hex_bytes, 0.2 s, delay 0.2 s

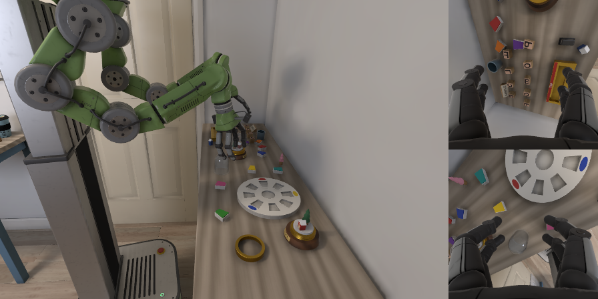R 43 345 733, 25 97 4, -49 16 -86, 70, tips 18 -43 147, 18 43 147, -18 43 146, -18 -43 146. L 56 321 1097, 30 95 8, -95 30 -4, 126, tips 18 74 147, 18 -74 147, -18 -74 147, -18 74 147. Base. Camera 1321, 1 43 90, 100 -2 0

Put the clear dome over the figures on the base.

70F73A8327CC8135EF713800800800800800800800800800800800800800800800800800800000800800800800800800800800800800800800800800800
